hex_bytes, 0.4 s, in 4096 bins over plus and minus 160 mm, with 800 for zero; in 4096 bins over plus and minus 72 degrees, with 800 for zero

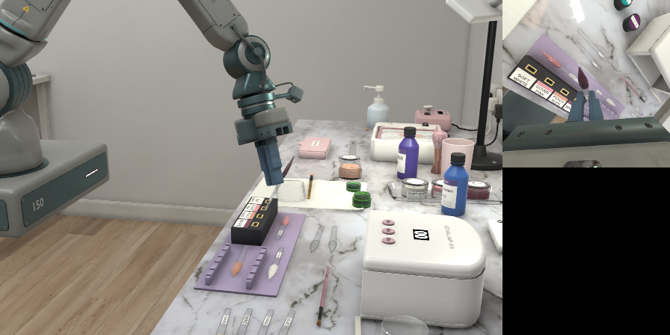R 40 324 1034, 22 94 -25, 55 -33 -76, 8. Base. Camera 440, 0 28 96, 100 1 0

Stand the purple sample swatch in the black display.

6E57EB7A17C89C6A71FFF800800800
